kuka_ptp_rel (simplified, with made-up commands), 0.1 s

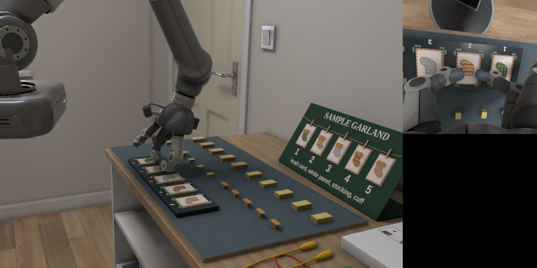R joints -36 40 -21 120 14 51 -128, 400 139 32, -33 -1 -95, -30 95 10, 19, tips 0 -22 158, 30 124 158, 0 20 160, -30 124 157. Torso joints 819. Base. Camera 334 -977 427, 15 95 -26, 99 -15 2

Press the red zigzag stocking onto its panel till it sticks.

PTP_REL {A1 0.04, A2 -0.72, A3 0.08, A4 0.77, A5 0.50, A6 -0.88, A7 -0.10}
GRIP(19.4)
